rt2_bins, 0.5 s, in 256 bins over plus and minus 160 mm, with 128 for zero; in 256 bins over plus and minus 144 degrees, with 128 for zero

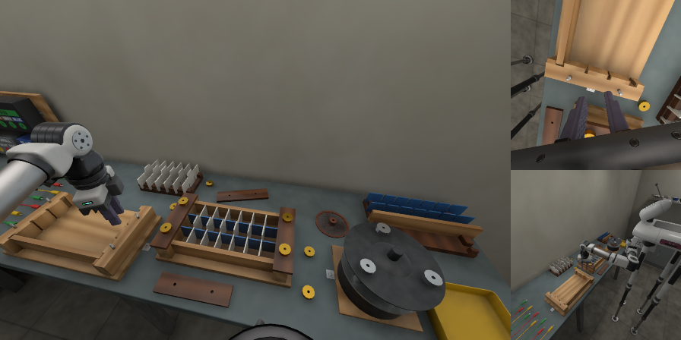R 499 432 1002, 0 0 -100, 87 49 0, 26. Base. Camera 254 16 1410, 77 15 -63, 19 -98 0

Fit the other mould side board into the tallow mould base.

0 165 38 131 129 128 146 194 128 128 128
